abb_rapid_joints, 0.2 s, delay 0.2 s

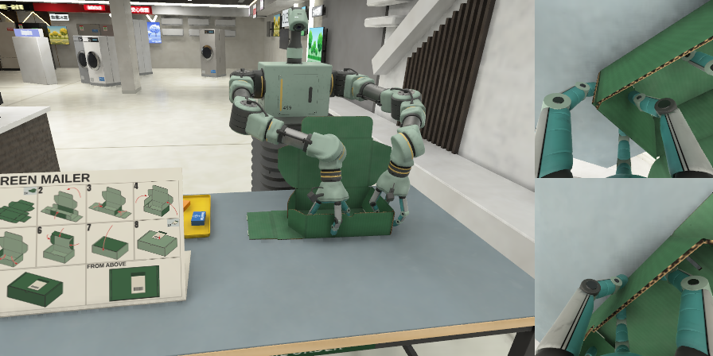R joints 83 10 -101 70 -132 80 40, 633 -26 26, 30 2 -95, -95 -5 -30, 60, tips 0 -2 144, 35 33 145, -58 28 146. L joints 87 16 -104 52 -105 100 -93, 601 147 51, -17 -6 -98, -9 -99 7, 55, tips 0 16 148, 39 -22 147, -40 -23 147. Torso joints 326. Base. Camera 1437 -387 553, -90 18 -39, 19 98 2
T_ROB_R: MoveAbsJ [82.8,10.1,-100.5,70.0,-131.6,79.9,40.3], vmax, fine, tool0;
T_ROB_R: g_MoveTo 59.7;
T_ROB_R: Set_thumb [0.0,-1.7,144.1];
T_ROB_R: Set_index [34.9,33.0,144.6];
T_ROB_R: Set_middle [-57.6,27.6,146.3];
T_ROB_L: MoveAbsJ [87.2,16.3,-103.9,51.8,-105.5,99.7,-92.9], vmax, fine, tool0;
T_ROB_L: g_MoveTo 54.8;
T_ROB_L: Set_thumb [0.0,15.7,148.5];
T_ROB_L: Set_index [38.5,-22.4,146.6];
T_ROB_L: Set_middle [-39.9,-22.9,146.6];
Set_torso [326.1];
Set_base [0.0,0.0,0.0];

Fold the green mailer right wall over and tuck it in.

T_ROB_R: MoveAbsJ [81.4,10.3,-101.0,70.6,-133.0,78.5,41.7], vmax, fine, tool0;
T_ROB_R: g_MoveTo 66.1;
T_ROB_R: Set_thumb [0.0,8.2,137.5];
T_ROB_R: Set_index [36.4,31.3,146.9];
T_ROB_R: Set_middle [-57.2,32.8,147.5];
T_ROB_L: MoveAbsJ [87.0,12.9,-105.3,42.5,-104.1,103.4,-100.5], vmax, fine, tool0;
T_ROB_L: g_MoveTo 33.8;
T_ROB_L: Set_thumb [0.0,10.7,146.5];
T_ROB_L: Set_index [32.3,-18.9,146.6];
T_ROB_L: Set_middle [-33.8,-19.7,146.7];
Set_base [0.0,-0.1,0.0];
